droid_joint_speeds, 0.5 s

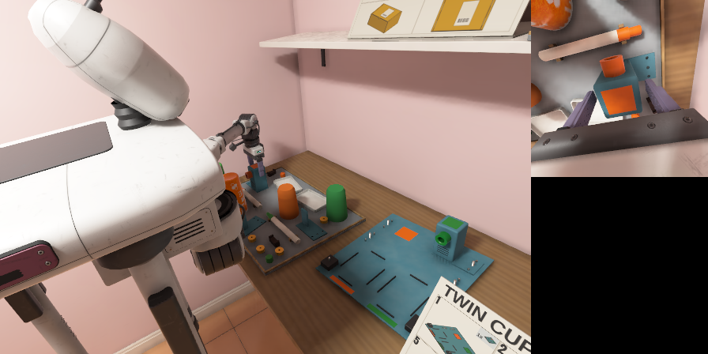R joints -82 96 94 50 -97 -91 32, 610 571 904, 0 0 -100, 0 100 0, 83. Torso joints 598. Base. Camera 141 -529 1508, 37 80 -48, 86 -48 -15

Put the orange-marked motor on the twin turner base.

[0.00, 0.01, -0.01, 0.01, 0.00, -0.01, -0.02, 0.57, 0.000, 0.000, 0.000, 0.000]
